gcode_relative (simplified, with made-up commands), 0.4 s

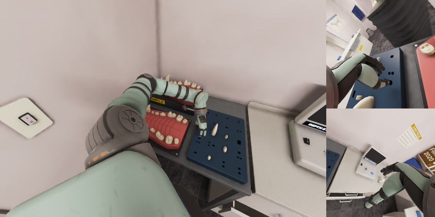R 429 -172 624, 0 0 -100, 100 0 0, 81, tips 13 -10 103, 18 89 104, 3 90 105. L 403 284 60, 0 0 -100, 29 96 0, 24, tips 13 -21 104, 20 -58 105, 5 -58 105. Base. Head 58 44. Camera 37 71 609, 38 62 -69, 85 -52 0

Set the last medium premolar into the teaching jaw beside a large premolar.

T2 G91 G1 X27.8 Y-46.3 Z-2.5 A0.0 B0.3 C16.9 S24.5
